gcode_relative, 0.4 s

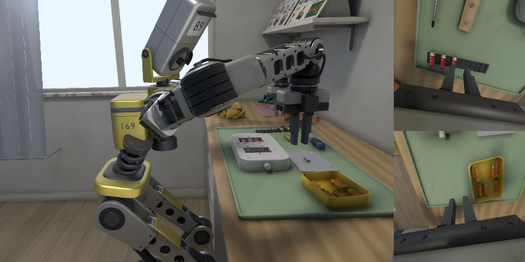R 397 -311 163, 0 0 -100, 99 13 0, 17. L 530 293 95, -1 -1 -100, -100 -7 1, 20. Base. Camera 136 -999 383, 1 96 -27, 100 -2 -2

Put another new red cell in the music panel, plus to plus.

T2 G91 G1 X9.1 Y14.1 Z-24.0 A0.1 B-0.1 C0.2 S20.0
